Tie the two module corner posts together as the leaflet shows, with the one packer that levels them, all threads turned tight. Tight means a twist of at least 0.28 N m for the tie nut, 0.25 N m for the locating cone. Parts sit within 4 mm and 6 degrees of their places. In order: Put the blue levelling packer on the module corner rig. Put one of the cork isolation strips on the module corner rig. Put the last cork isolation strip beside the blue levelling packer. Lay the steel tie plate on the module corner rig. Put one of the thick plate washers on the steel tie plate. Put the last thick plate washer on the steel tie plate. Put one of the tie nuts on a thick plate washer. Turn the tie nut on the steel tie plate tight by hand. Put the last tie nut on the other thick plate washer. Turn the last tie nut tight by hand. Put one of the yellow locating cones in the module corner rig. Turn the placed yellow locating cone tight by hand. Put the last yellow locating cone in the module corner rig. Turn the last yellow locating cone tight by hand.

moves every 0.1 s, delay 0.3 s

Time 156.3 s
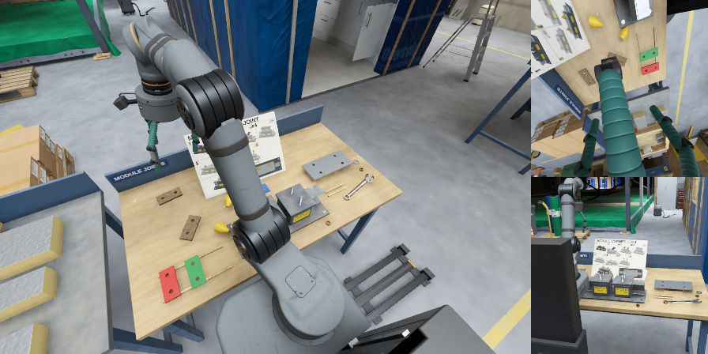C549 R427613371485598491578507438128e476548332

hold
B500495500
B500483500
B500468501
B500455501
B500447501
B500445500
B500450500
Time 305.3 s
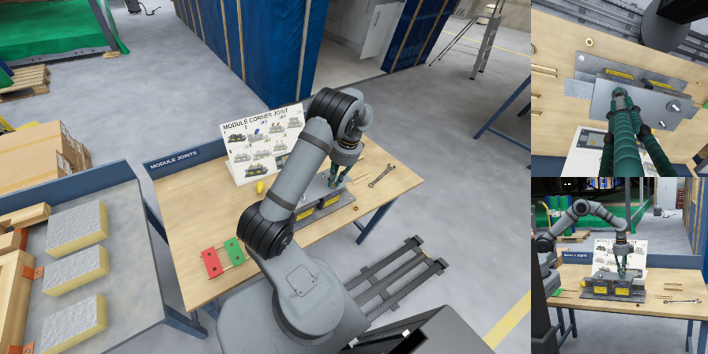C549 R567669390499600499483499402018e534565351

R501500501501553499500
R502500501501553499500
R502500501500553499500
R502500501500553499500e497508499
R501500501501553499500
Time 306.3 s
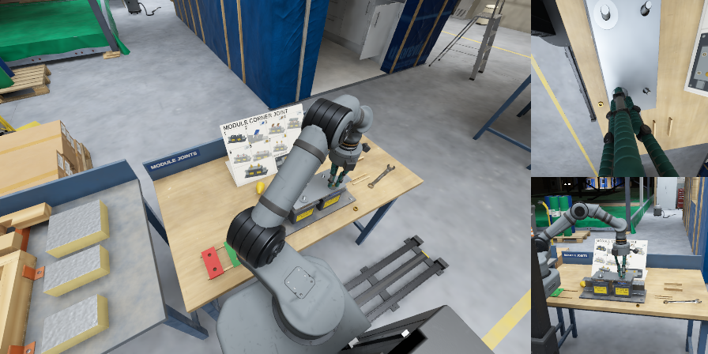C549 R567670390499600499415500553018e532571350

hold
hold
R500500500500500500500
hold
hold
hold
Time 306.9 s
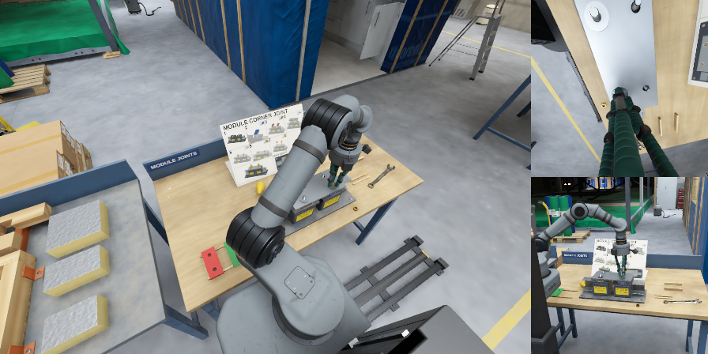C549 R567670390500600499418500557018e532571350

R501500501500476500510
R501500501500454500509
R501500500500447500500
R500500500499446500500
R500500500499446500500
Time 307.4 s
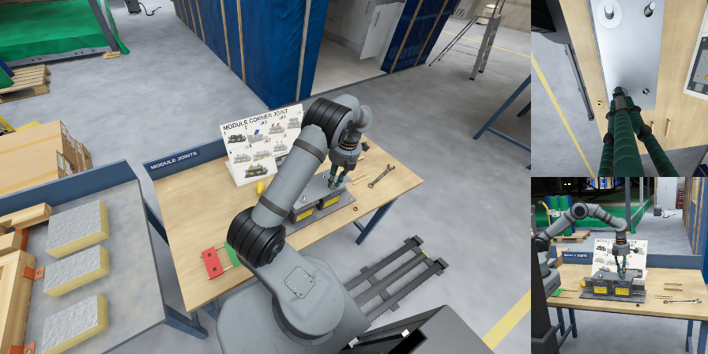C549 R567670390500600499406500535022e532570350

R499500500499447501500
R500500500500447501500
R500500500500447500500
R500500500500447500500
R500500500500447500500
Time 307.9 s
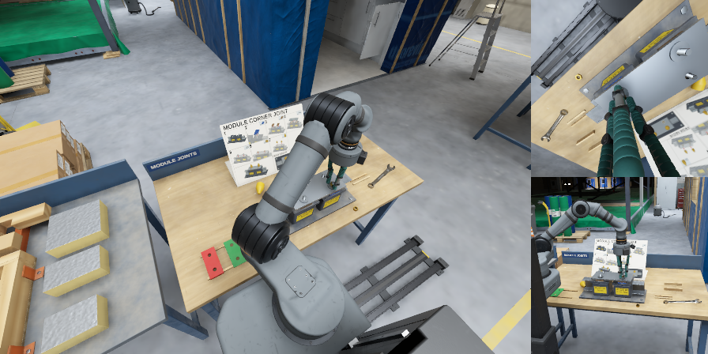C549 R567670390500600499421499439027e533568351

R501500500499447500500
R500500500499446500500e500501501
R500500499499446501500
R499500499499447501500
R500500500500447500500
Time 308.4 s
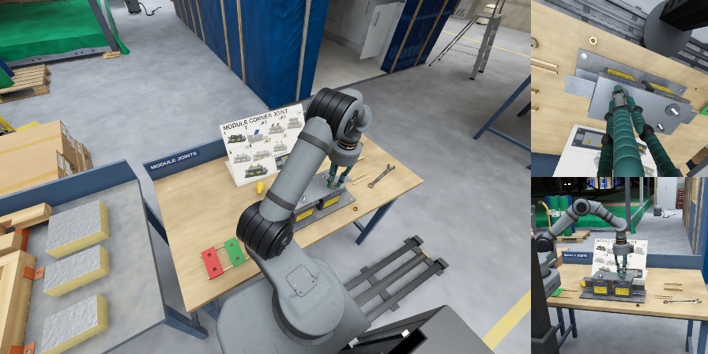C549 R567670390501600499510499401027e534566351

R500500501500447500500
R500500500499447500500
R500500500499447501500
R500500500499447501500
R500500500500447500500
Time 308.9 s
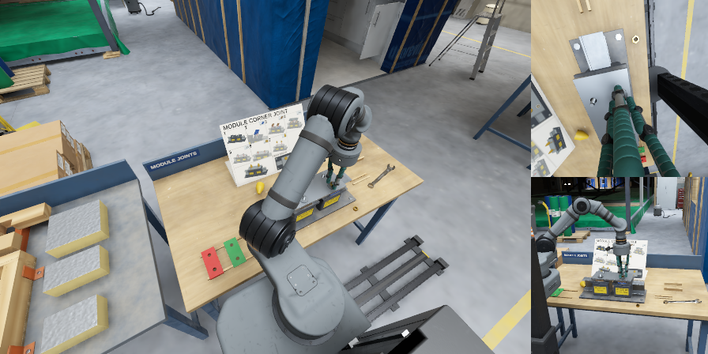C549 R567670390501600499590499457027e534564351

R500500500500447500500
R500500500499446500500
R500500500499446500500
R500500500499447501500
R500500500500447501500
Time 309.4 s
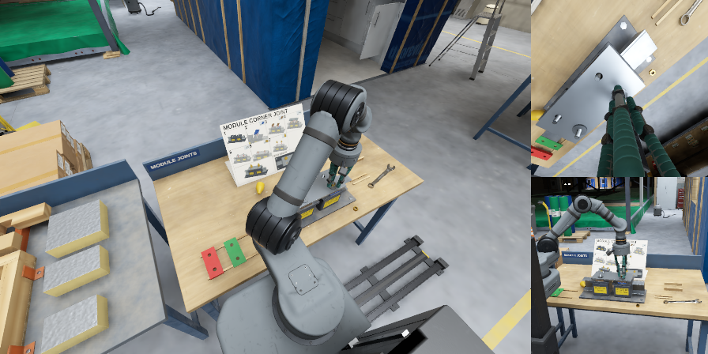C549 R567670390501600499584500554027e536562352

R500501500500447500500e501499500
R500500500500447500500
R500500499499450500500
R501500500500469500500
hold
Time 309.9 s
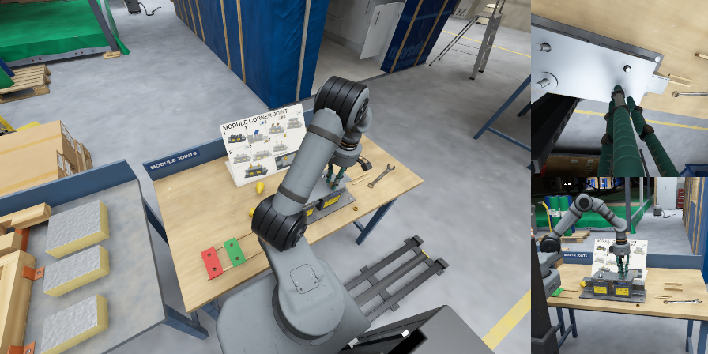C549 R567670390500600500498500600027e537560352

R499500500500499500500
hold
R500500500500504500483
R501500500500523500500
R500500500500544500500
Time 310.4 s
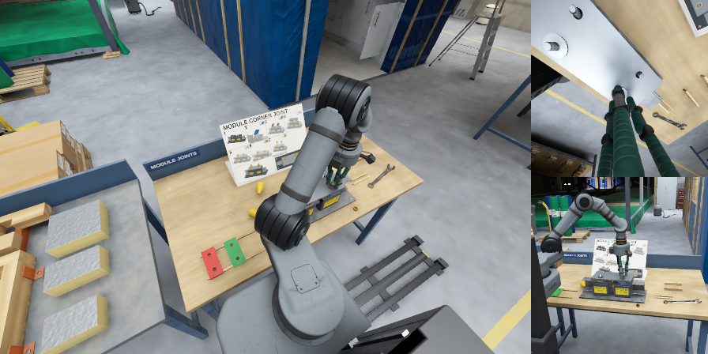C549 R567670390500600500461500592027e538560353

R500500500500553500500
R501500501501555500500
R501500500501555500500
R501500500500555499500
R501500501500554500500
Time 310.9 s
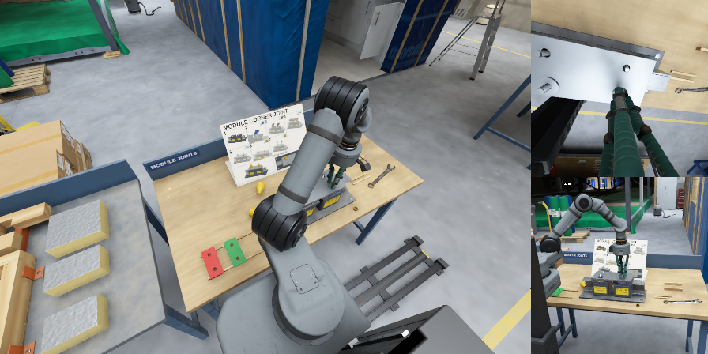C549 R567670390500600499526501597018e538560353

R501500501501554500500
R501500500501555499500e495506498
R501500501501555499500
R501500501501554499500
R502499501501554499500
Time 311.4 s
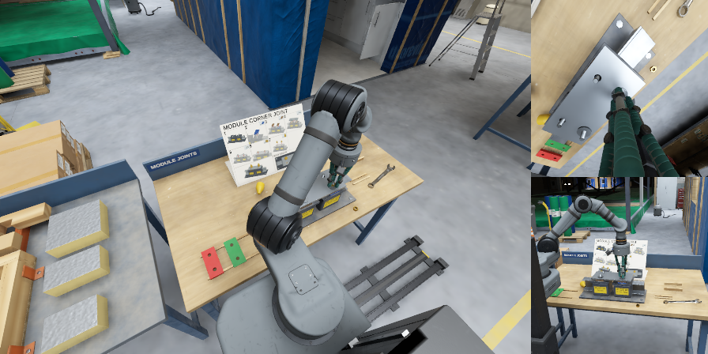C549 R567670390500600499596500527018e536562352

R502499500501554500500
R501499501501554499500
R501499501501555499500
R501499501501555499500
R502499501501554499500
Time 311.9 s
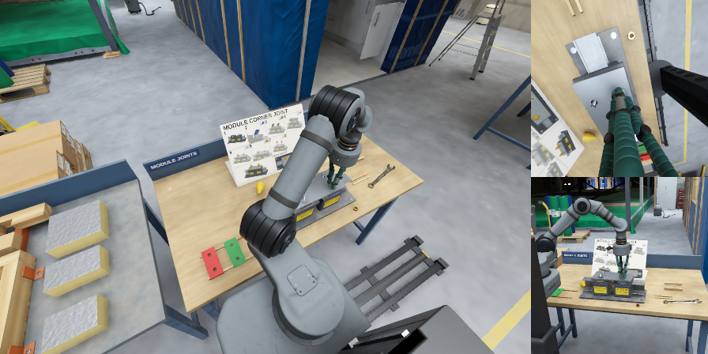C549 R567670389500600499572499431018e535565351

R502499501501554499500
R502499501501554499500
R501499501501555499500e496505497
R501499501501555499500
R501499501501554499500
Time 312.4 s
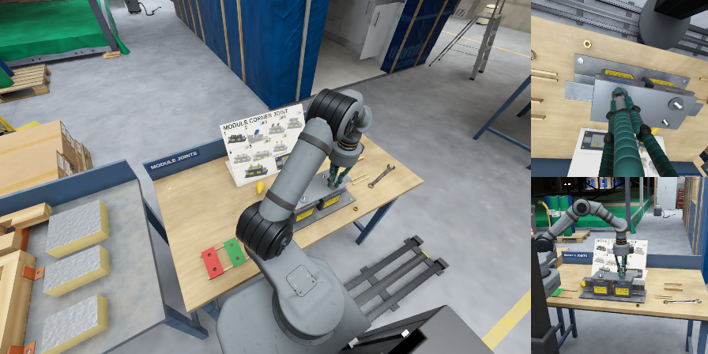C549 R567670390499600499467499406018e534567351

R502499501500554499500
R502499501500555499500
R501499501501554499500
R501499501501554499500
R502499501500555499500
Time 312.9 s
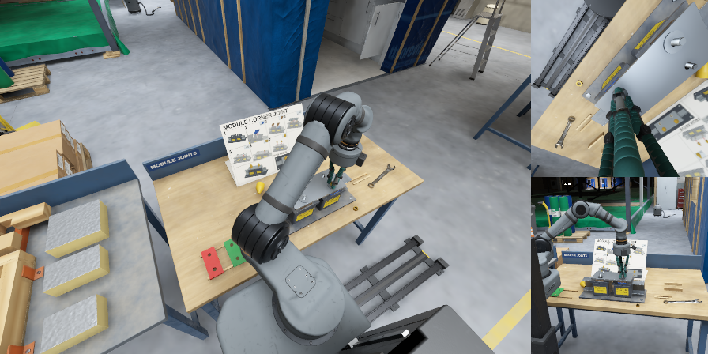C549 R567670390499600499404499471018e533568351

R502499501500551499500
R502499501501531499500
hold
R501499501500501499500
hold
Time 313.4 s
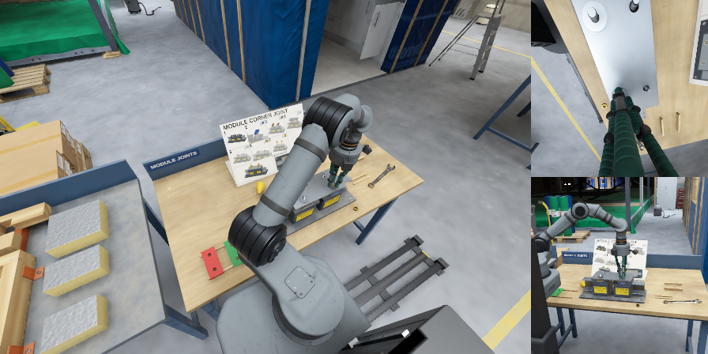C549 R567670390499600499424500565018e533570350

hold
R500500500500500500500
hold
hold
hold
R501500500500476500510
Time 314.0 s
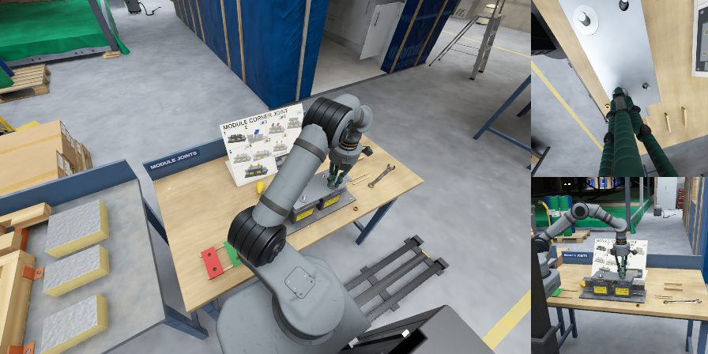C549 R567670390500600499425500566018e532570350

R501499501500453500509
R501499501500446500500
R501500500500446500500
R500500500500445500500
R500500500500445500500
R499500500499446500500
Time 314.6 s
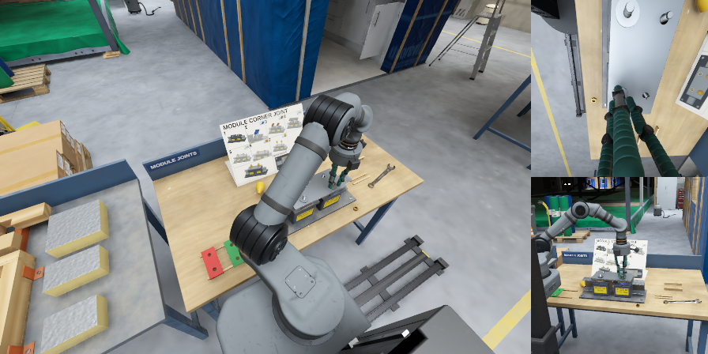C549 R567670390500600499400500506027e533568350

R500500499499446500500
R500500500500445500500
R500500500500445501500
R500500500499446501500
R500500500499446500500
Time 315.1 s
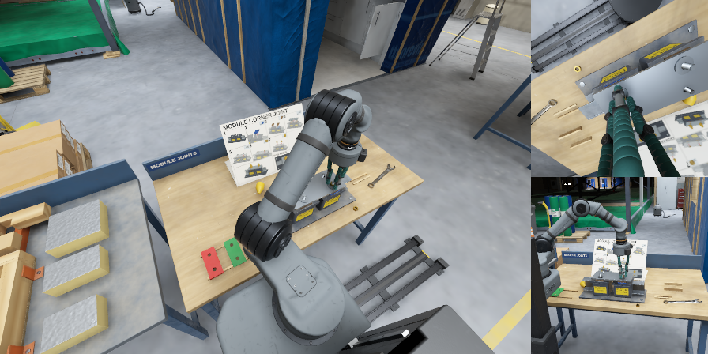C549 R567670390501600499436499423027e534566351

R500500500500446500500e500500500
R500500500500446500500
R500500499499445500500
R500500500499445500500
R500500501499446501500
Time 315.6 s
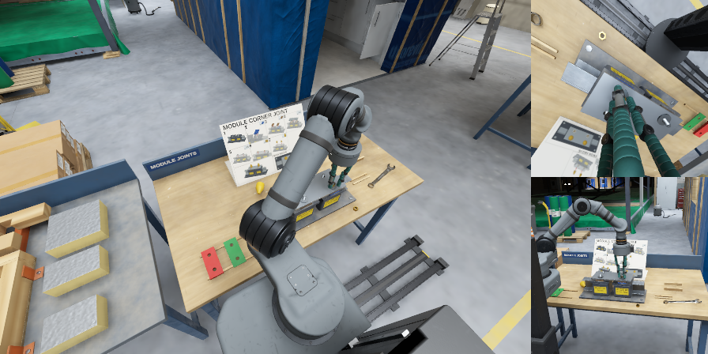C549 R567670390500600499543499410027e534565351

R500500500499446501500
R500500500500446500500
R500500500500446500500
R500500499499445500500
R500500500499445501500
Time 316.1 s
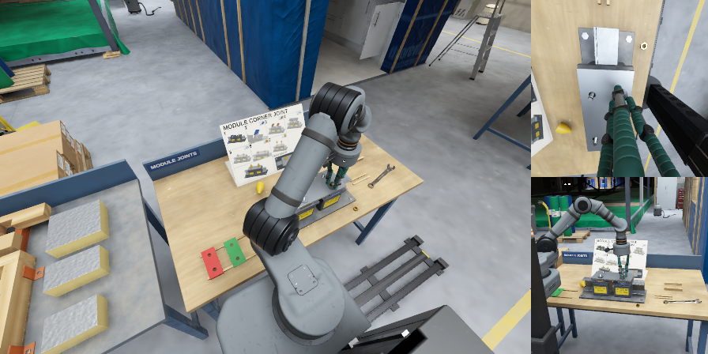C549 R567670390501600499600499491027e536563352

R500500500499446501500
R500500500500446500500
R500500500500445500500
R500500500499446500500
R500500500499446500500e502499501
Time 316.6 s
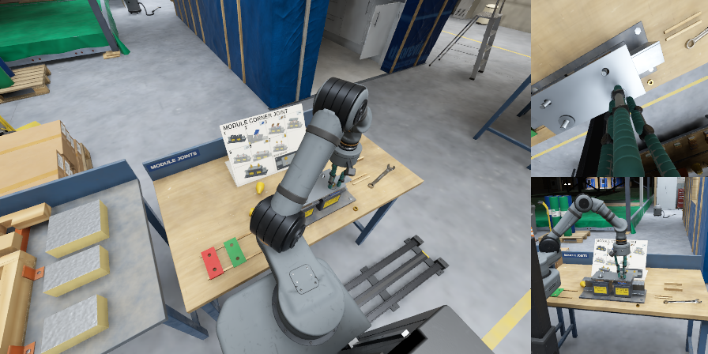C549 R567670390500600499566501575027e537561353

R500501500500449501500
R500500500500469501500
R501500499500490500500
R500500500
R499500500500500500500
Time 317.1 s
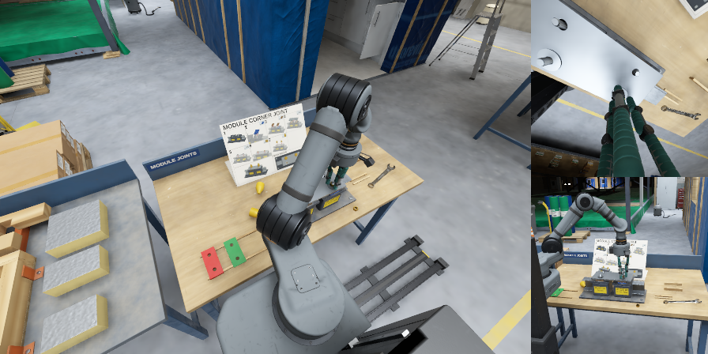C549 R567670390500600499465500594027e539559353

hold
R500500500500504500483
R500500500500523500500
R500500500500543500500
R501500500500553499500
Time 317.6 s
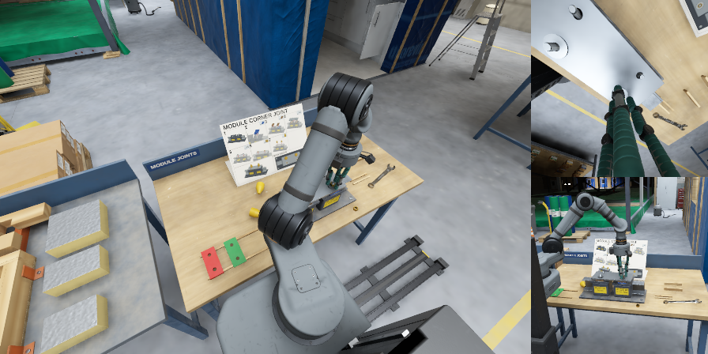C549 R567670390500600499462501592027e539559353

R501500500501554499500
R501500500501554500500
R501500500501554500500
R501500501500555500500
R501500501500555500500e496506499
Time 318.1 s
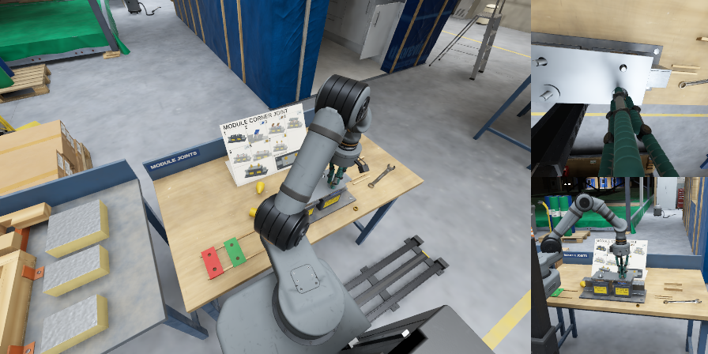C549 R567670390500600499545500590018e538560353

R501500500501554499500
R501500500501554499500
R501500501500554500500
R501500501500554500500
R501500500501554499500
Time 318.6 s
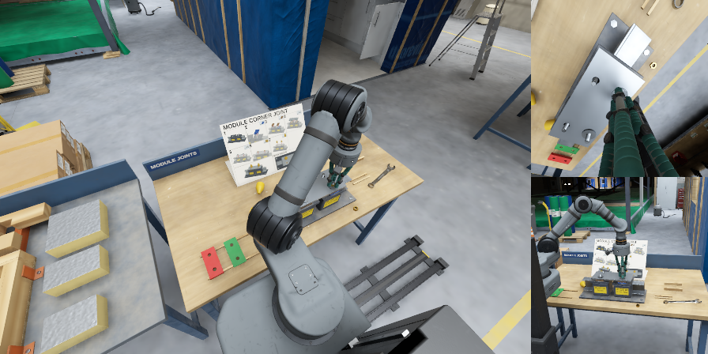C549 R567670390500600499599500517018e536562352

R501500500501554499500
R501500501501554499500
R501500501501554499500
R501500501501554499500
R501500501501554499500
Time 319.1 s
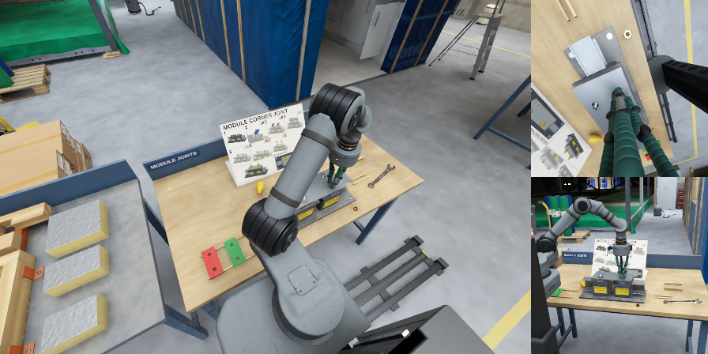C549 R567670390500600499565499424018e535564352

R501500501501554499500e496507498
R501500501500554499500
R501500501501554499500
R501500501501554499500
R501499501500554499500
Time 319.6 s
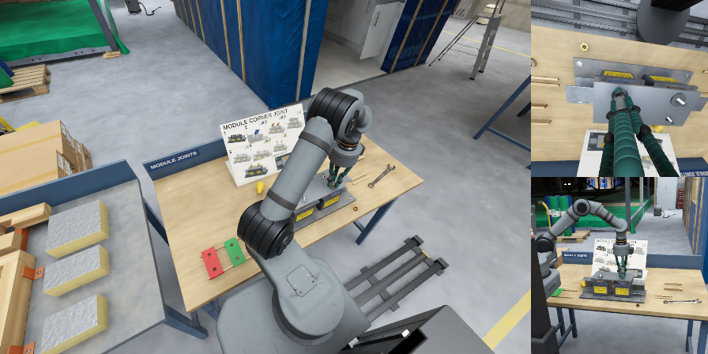C549 R567671390499600499468499405018e534567351

R501499501500554499500
R501499501501554499500
R501499501501554499500
R502499501500554499500
R502499501500551499500
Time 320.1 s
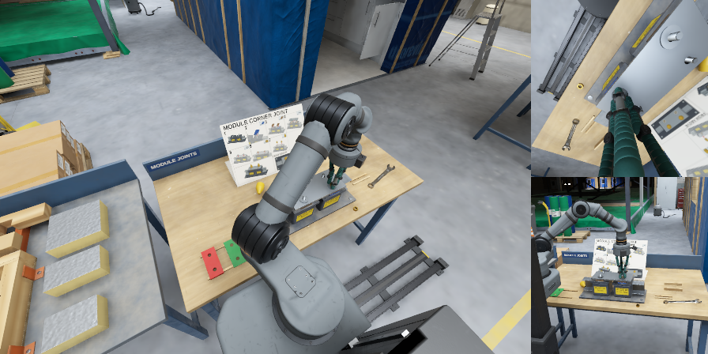C549 R567671390499600499402499479018e533569351

R501499501501531499500
R501499501501511499500
hold
hold
R502499501500476500510
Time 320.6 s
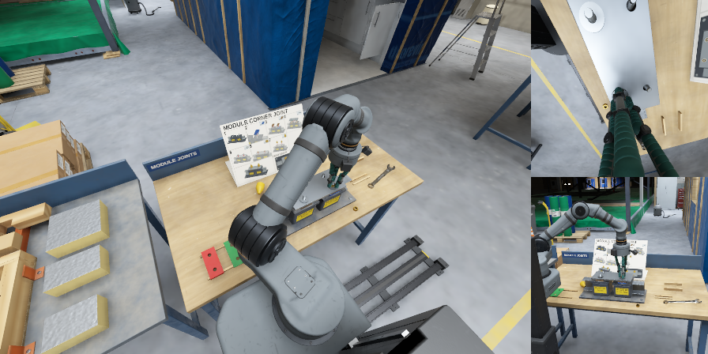C549 R567671390500600499423500563018e533570350

R502499501500453500500
R501500500500445500500
R499501499500444500500
R499500500500445500500e500498500
R499500500499446500500
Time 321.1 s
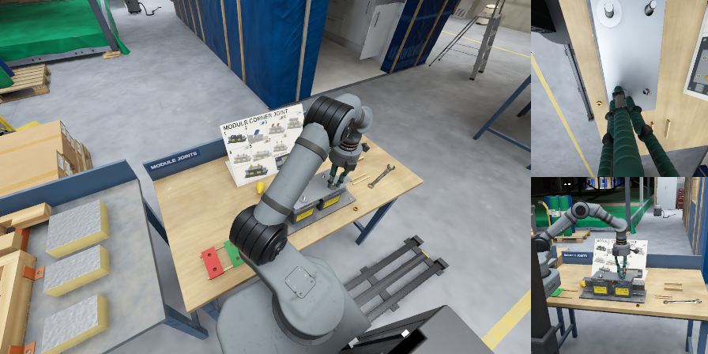C549 R567671390500600499406500535026e533569350

R500500500499446500500
R500500500500445500500
R500500500500446500500
R500500499499446500500
R500500500499446501500
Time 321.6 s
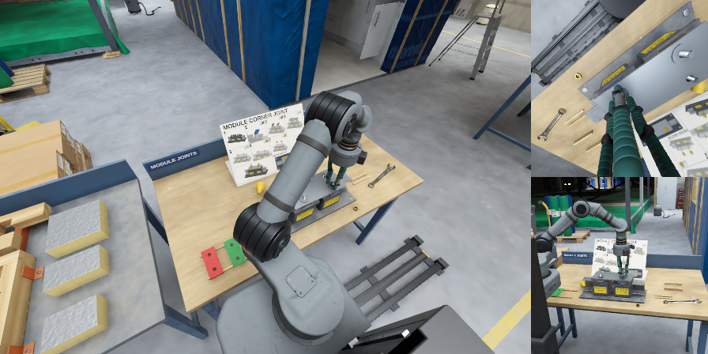C549 R567670390500600499423499436028e534567351

R500500500499446501500
R500500500500445501500
R500500500500445500500
R500500500500446500500e501498500
R500500500499446500500
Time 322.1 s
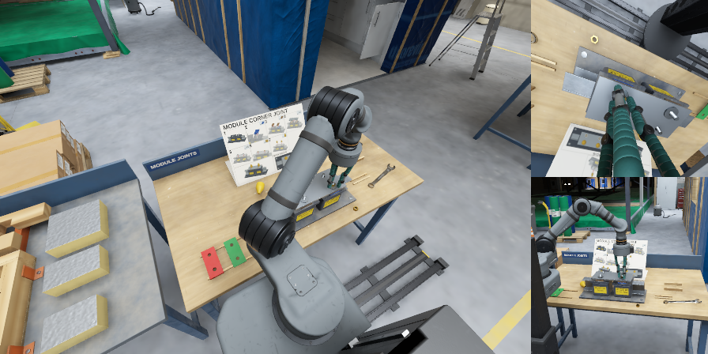C549 R567670390500600499515498401028e535565352

R500500500499446500500
R500500500499446501500
R500500500499446501500
R500500500500445500500
R500500500500445500500
